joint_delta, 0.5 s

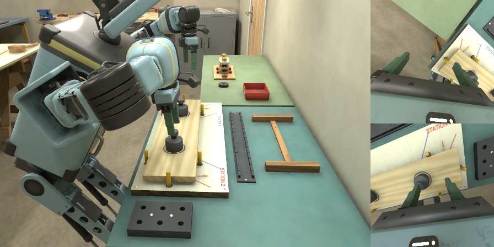R joints 149 49 -96 140 -72 86 -86, 343 -176 996, 12 0 -99, -7 -100 -1, 62. L joints 139 82 -83 126 108 -109 68, 356 385 1022, -1 0 -100, 35 -94 0, 110. Torso joints 364. Base. Camera 447 -973 1406, -8 89 -45, 100 7 -2

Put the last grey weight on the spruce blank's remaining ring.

R513679491450543601402500 L500500500500500500500500 B500500500
